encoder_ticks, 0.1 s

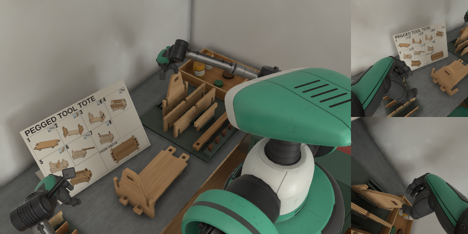R joints 58 48 -47 83 27 -78 15, 614 -407 241, -2 -49 -87, 100 -3 -1, 28, tips 15 25 124, 21 68 125, 4 68 125, -13 69 122, -28 71 109. L joints 21 40 13 113 75 -96 16, 438 269 317, -13 -48 -87, -97 26 1, 34, tips 15 -23 124, 21 -71 125, 4 -71 125, -12 -72 122, -27 -74 109. Torso joints 356. Base. Camera -97 543 1131, 42 -58 -70, -81 -59 0
2706,2593,1519,2988,2352,1163,2214,28,15,25,124,21,68,125,4,68,125,-13,69,122,-28,71,109,2289,2508,2193,3335,2904,956,2234,34,15,-23,124,21,-71,125,4,-71,125,-12,-72,122,-27,-74,109,356,0,0,2048

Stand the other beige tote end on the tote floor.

2697,2594,1516,2988,2346,1175,2218,28,16,25,124,21,69,125,4,68,125,-13,69,122,-28,72,109,2289,2508,2193,3335,2904,956,2234,33,15,-22,125,21,-71,125,4,-71,125,-12,-72,122,-27,-73,109,356,0,0,2048
